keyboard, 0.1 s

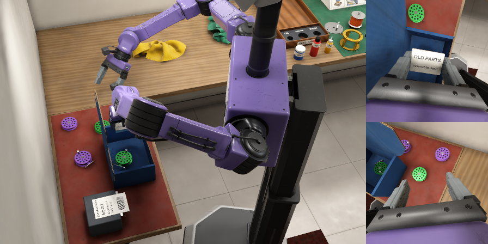R -270 1275 1293, -45 72 -53, -77 0 64, 83. L -183 1247 1077, -13 94 31, 95 3 30, 69. Base. Camera 1429, 2 75 66, 100 -3 0

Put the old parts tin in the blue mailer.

L> a1 f21 w5 k1 l1 x11
